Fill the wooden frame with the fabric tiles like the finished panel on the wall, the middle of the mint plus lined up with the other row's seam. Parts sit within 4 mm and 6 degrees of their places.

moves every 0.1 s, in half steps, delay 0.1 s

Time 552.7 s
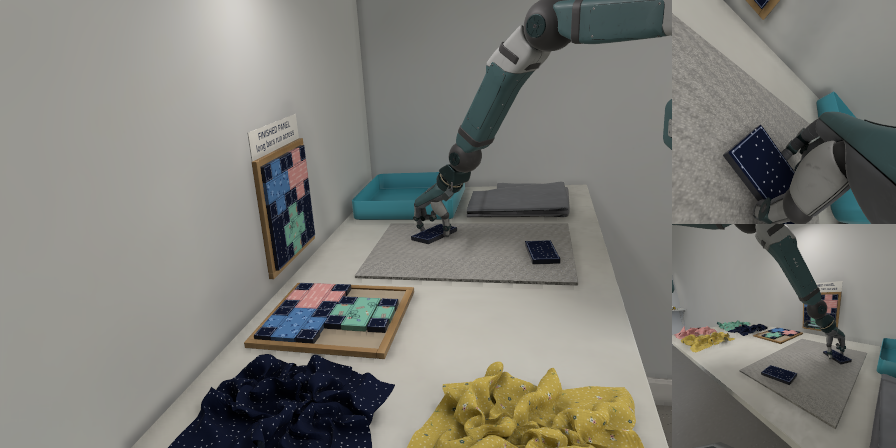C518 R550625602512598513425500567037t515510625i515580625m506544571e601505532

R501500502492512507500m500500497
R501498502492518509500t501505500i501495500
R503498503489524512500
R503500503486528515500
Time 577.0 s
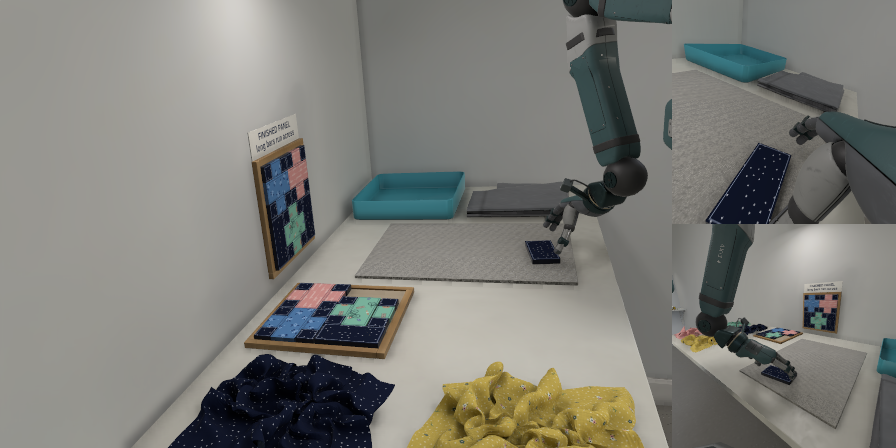C518 R610620553454588514521495598096t516476616i522618617m504618618e623492542

hold
R491502502501500504500
R480508504502500506500
R474520504502500509500
R477526504502500509500
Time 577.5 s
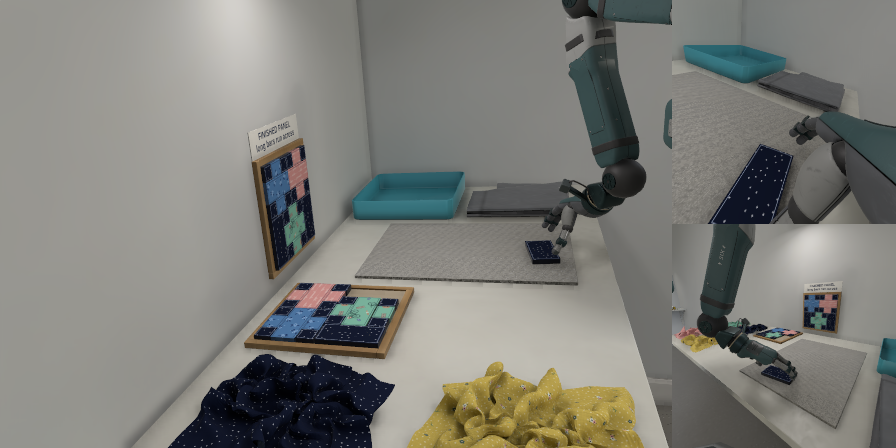C518 R607621553451586515521495598096t516476616i522618617m504618618e620495541

R487526503
R496518501
R499510498
hold
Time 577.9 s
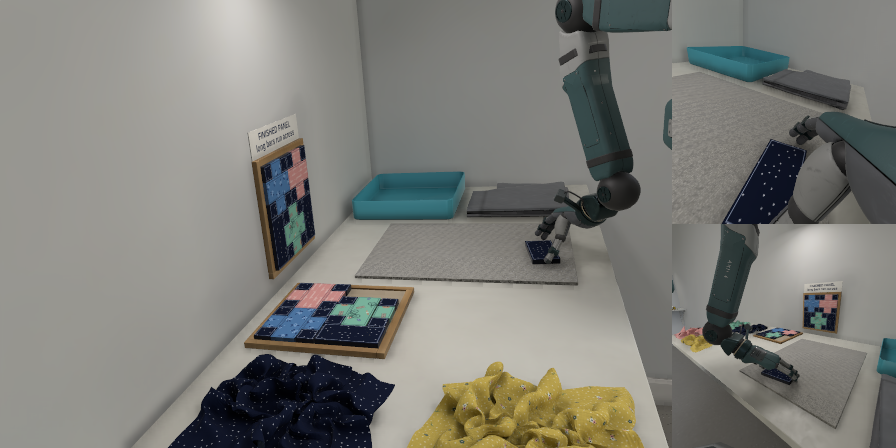C518 R605625554449584516521495598096t516476616i522618617m504618618e619500542

hold
Rt500503502i500496503m500496503
Rt500505503
Ri500495503m500496503
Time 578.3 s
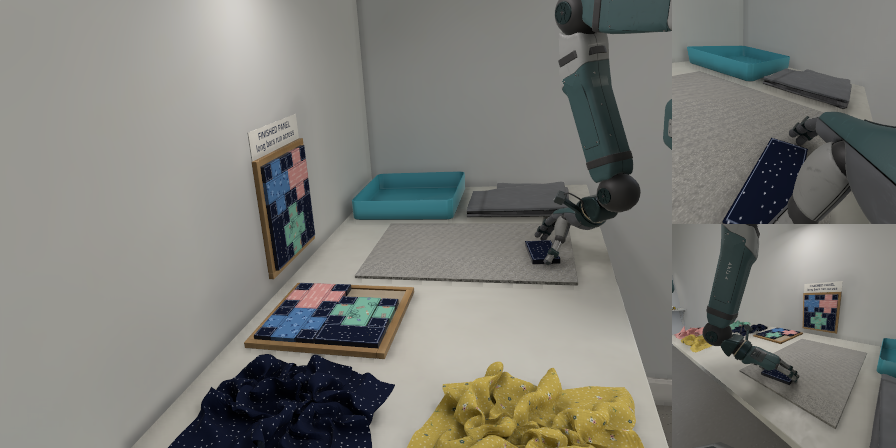C518 R605625554449584516521495598096t515478618i522615619m505615620e619500542

Rt500503502i500495503m500496503
Rt500502501m500497502
Rt500502501
Rt500498498
